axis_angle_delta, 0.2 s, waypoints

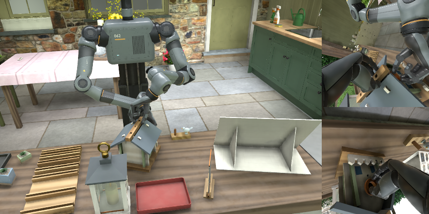R 506 19 927, 91 -41 -2, 28 65 -71, 20, tips 16 29 124, 25 65 125, 6 65 125, -13 40 67. L 534 4 1016, 32 -16 -93, 42 91 -1, 24, tips 13 -28 123, 26 -73 125, 6 -65 124, -13 -40 64. Base. Camera 1574 -22 1640, -87 11 -47, 15 99 -3

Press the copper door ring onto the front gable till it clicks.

right position: 0.3 -0.1 -0.2; rotation: 0.06 0.81 0.59 0.3; gripper: 2.0; thumb: 0.0 0.0 0.0; index: 0.0 -0.1 0.0; middle: 0.0 0.0 0.0; ring: 0.0 0.0 0.0
left position: 0.2 0.2 -1.7; rotation: 0.72 0.66 -0.19 1.1; gripper: 0.9; thumb: 0.4 -0.6 0.0; index: 0.0 0.5 -0.1; middle: 0.0 0.1 0.0; ring: 0.0 0.0 0.0
base: 0.0 0.0 0.0
